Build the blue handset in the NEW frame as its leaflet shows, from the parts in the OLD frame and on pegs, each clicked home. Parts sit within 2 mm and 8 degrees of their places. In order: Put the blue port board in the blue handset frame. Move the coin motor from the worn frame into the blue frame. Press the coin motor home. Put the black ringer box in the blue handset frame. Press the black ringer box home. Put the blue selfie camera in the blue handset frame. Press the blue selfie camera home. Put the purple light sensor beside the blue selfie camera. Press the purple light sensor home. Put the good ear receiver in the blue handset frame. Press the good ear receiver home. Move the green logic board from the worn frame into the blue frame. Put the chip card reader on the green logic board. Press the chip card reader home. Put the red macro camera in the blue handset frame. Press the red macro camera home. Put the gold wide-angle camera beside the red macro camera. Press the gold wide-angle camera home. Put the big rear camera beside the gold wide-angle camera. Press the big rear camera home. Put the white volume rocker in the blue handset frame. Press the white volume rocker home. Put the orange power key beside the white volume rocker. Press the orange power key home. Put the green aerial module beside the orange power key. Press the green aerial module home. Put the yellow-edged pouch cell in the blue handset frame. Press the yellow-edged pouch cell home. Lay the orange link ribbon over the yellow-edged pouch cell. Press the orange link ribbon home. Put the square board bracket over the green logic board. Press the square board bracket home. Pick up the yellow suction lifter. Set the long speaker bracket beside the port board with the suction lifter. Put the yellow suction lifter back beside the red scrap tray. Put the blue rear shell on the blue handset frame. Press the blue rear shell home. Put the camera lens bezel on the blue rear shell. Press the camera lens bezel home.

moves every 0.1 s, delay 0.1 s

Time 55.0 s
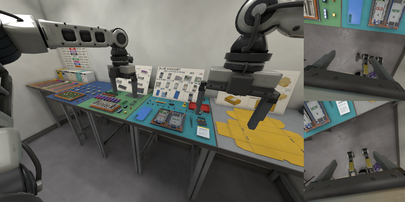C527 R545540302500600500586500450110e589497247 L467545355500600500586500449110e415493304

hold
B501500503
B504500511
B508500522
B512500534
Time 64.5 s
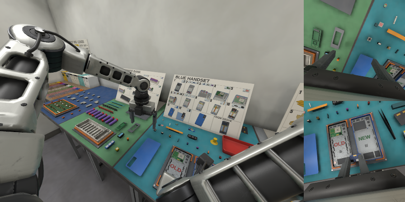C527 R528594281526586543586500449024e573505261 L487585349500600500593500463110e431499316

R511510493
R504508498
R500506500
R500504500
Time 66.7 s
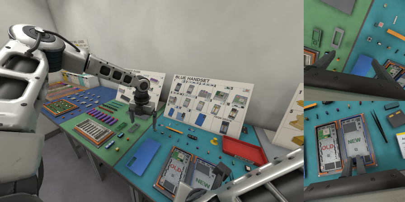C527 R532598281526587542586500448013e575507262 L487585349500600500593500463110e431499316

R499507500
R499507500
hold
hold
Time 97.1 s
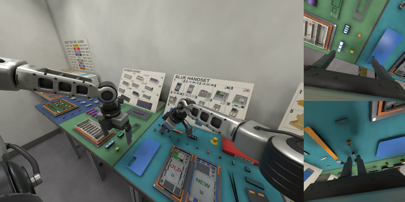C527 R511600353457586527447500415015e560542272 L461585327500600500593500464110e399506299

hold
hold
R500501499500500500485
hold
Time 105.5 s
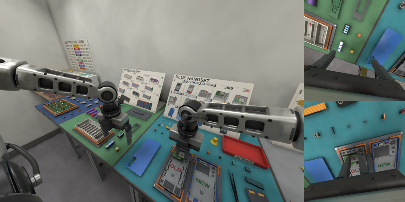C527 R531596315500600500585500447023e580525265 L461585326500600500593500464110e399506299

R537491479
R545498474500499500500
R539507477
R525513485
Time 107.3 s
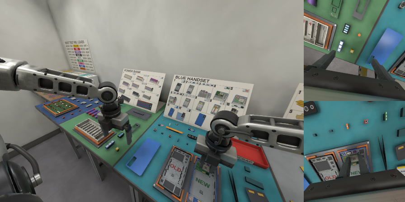C527 R550600304500600501586500448023e597526253 L461585327500600500593500464110e399506299

R500501500
R500500500
hold
hold
hold
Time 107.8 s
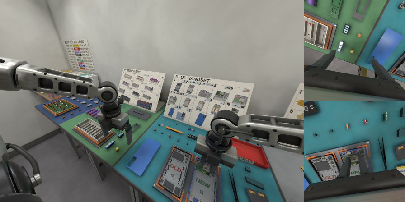C527 R550600304500600500586500448023e597525253 L461585326500600500593500464110e399506299

R500500501500500500510
R500500500500500500506
hold
R500500500
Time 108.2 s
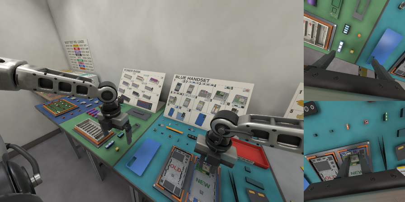C527 R550600304500600500586500448029e597525253 L461585326500600500593500464110e399506299

hold
R500495500
R502491499
R509490495
R520492490500502500500e514491484
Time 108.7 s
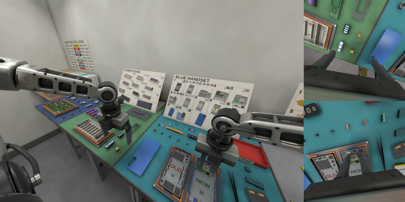C527 R551597303500600500586500448029e599524251 L461585326500600500593500464110e399506299

R536490482500503500500
R547488476500504500500
R553487473500504500500
R553488472499504500500
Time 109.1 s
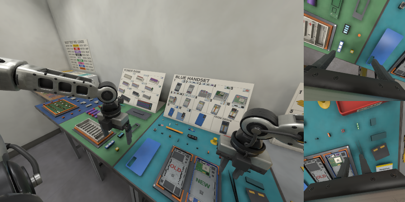C527 R566593295500600501583500444029e607521241 L461585326500600500593500464110e399506299

R553489472499505500500
R553490472499505500500e518498453
R553491472500504500500e514499453
R552492473500504500500e511503455
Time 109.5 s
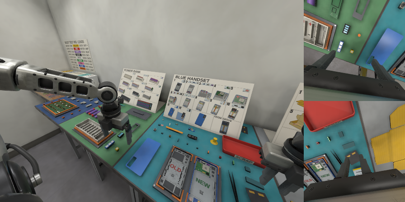C527 R592588282499600500579501439029e618521215 L461585326500600500593500464110e399506299

R547493476500504499500e507504463
R540495480499504499500
R526497486
R513499493
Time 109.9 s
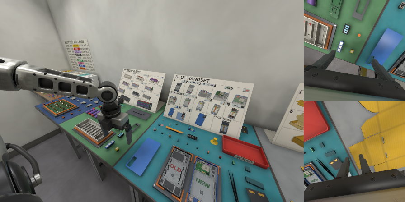C527 R608585273500600500576500435029e620522204 L461585327500600500593500464110e399506299

R505499498
hold
hold
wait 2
L499499501500499500500
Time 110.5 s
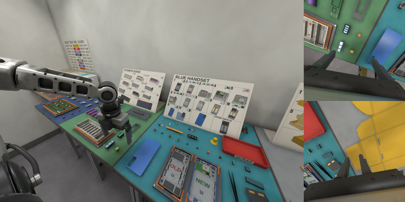C527 R610585272500600500576500435029e621522202 L461585326500600500593500464110e399506299

L498499502
L496499503500498499500
L494498504501496499500
L493497504501495499500
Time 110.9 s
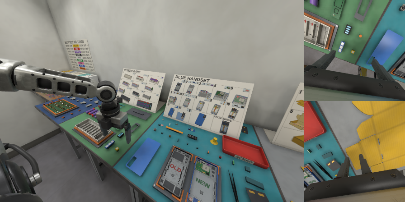C527 R610585272500600500576500435029e621522202 L460585327501600500594499466110e398507298

L492497505500495498500
L492498506500494498500
L492498505500494497500e490512493
L492498505499494497500e488516493
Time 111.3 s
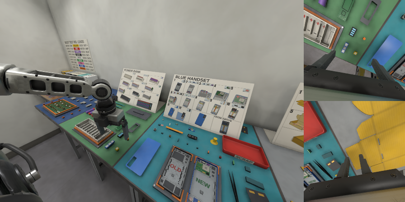C527 R610585272500600500576500435029e621522202 L456583330504600501597496475110e393511295

L493499505499494496500e489519494
L495500505499494496500e490521495
L497501504498495496500e492523497
L499502503497496496500e494523499
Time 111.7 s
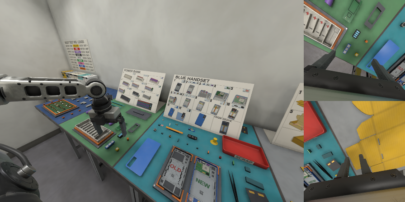C527 R610585272500600500576500435029e621523202 L454583332511599499598489484110e389520292

L502502503497497496500e496525502
L506501503498498496500e498526504
L509502503497499496500e501526508
L511502503497501497500e504524510
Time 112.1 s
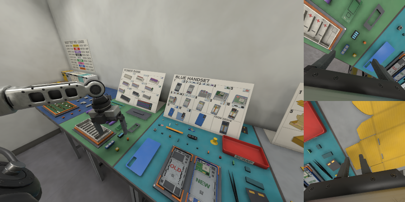C527 R610585272500600500576500435029e621522202 L456584333517598495598483487110e388530294

L514500503498502497500e507521512
Re499500500 L516499503498503498500e510519514
L518497503498504499500e511517517
L519495504499505500500e515513519
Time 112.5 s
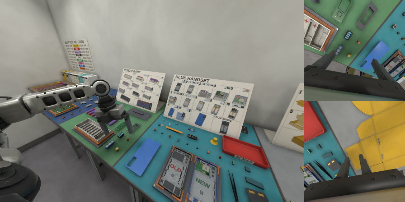C527 R610585272500600500576500435029e621523202 L463584334520598491596479484110e392539300

L519494504500506501500e516509519
L518492504501506501500e516503518
L517491504501506502500e517499518
L516490504502506503500e519499518
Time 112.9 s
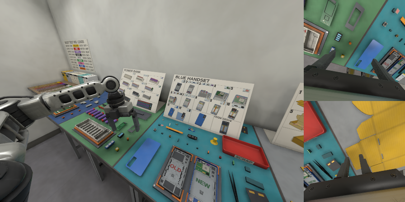C527 R610585272500600500576500435029e621523202 L471580336517598490595481475110e399541308

L515489504502506504500e518496517
L513488504503505505500e516492515
L511487505503505505500e515492513
L509488505504505505500e515491512
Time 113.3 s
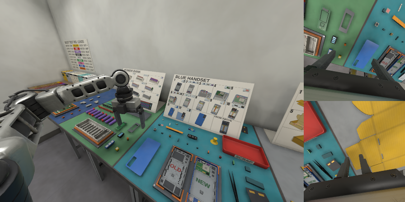C527 R610585272500600500576500435029e621522202 L476575338509599493594489467110e407538314

L507489504504504504500e512489510
L506490504503503504500e510491507
Re500499500 L505490503503502504500e510491506
L504492503503502503500e509491505
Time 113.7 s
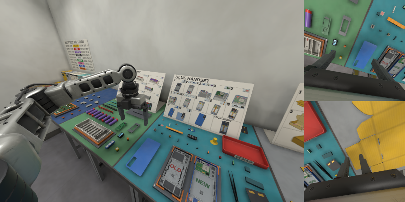C527 R610586272500600500576500435029e621523202 L479571340503600498593497462110e411534318

L503494502502501503500e505493503
L501496501501501502500
L501498501
hold
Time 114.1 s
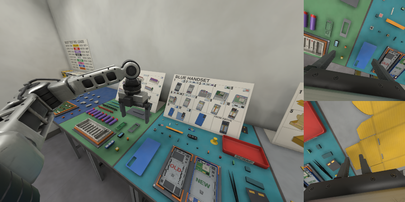C527 R610585272500600500576500435029e621522202 L480569340500600500592500461110e413532319

L500500500
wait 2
L506502504500493500460
L512505510500485500460
L521511517500475500460
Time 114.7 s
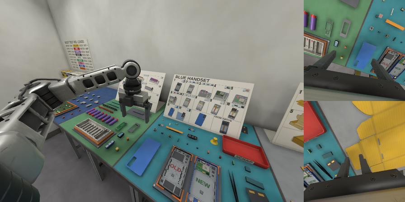C527 R610585272500600500576500435029e621522202 L481569341500600500594500467077e416532320

L528515523500467500460
L531518525501464500472
L531520525501463500500
L531522525501462500500e534503510
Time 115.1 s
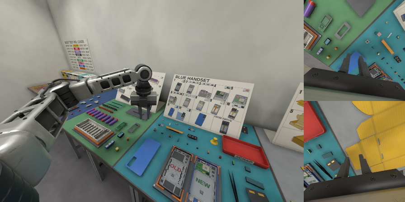C527 R610585272500600500576500435029e621522202 L493576351500600500599500514024e429534326

L532525526501462500500
L532527526501463500500
L531529525501464499500
L528528523501467499500
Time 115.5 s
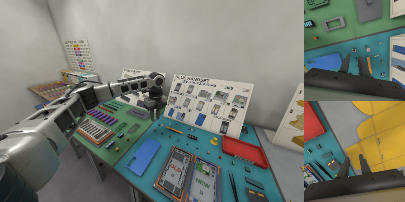C527 R610585272500600500576500435029e621522202 L505585360499600500581501558024e441536328

L523524519501472500500
L515517512501481500500
L508509507501490499500
hold
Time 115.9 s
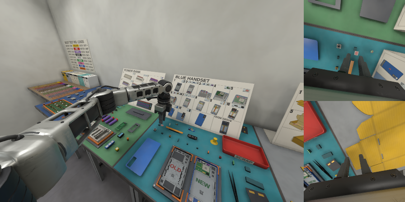C527 R610585272500600500576500435029e620522202 L515596368499600500550500587024e454541329

hold
L500500500500500500500
hold
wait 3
L500506501
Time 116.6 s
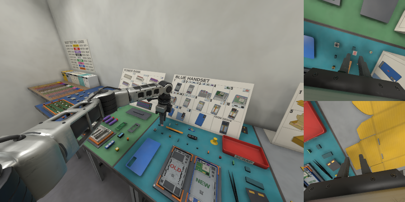C527 R610585272500600500576500435029e621522202 L515596369500600500549500587024e455541329

L501512501
L501515500
L500513500
L500509500
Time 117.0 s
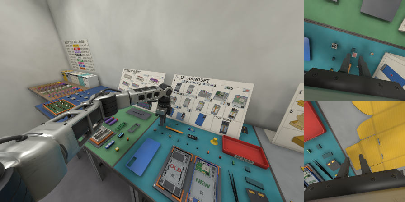C527 R610585272500600500576500435029e621522202 L515602369500600500549500587024e455544329

L500505500
L500503500
hold
hold
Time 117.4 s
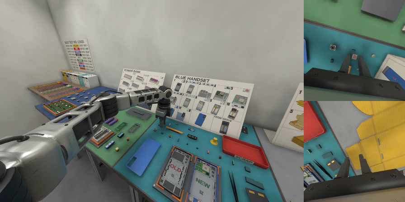C527 R610585272500600500576500435029e621522202 L515603369500600500549500587024e455545329

hold
L500500500500501500476
hold
L500500500500500500500
hold
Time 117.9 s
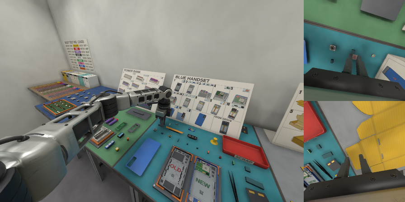C527 R610585272500600500576500435029e621522202 L515603369500600500549500587013e455545329

L500493500
L500482500e498488501
L503477495
L507482486
L513488473
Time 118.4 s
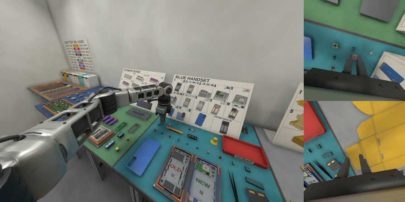C527 R610585272500600500576500435029e621522202 L516596367500600500549500587013e455540329

L520492460
L524495451
L525498448499501500500
L525499449e512501499
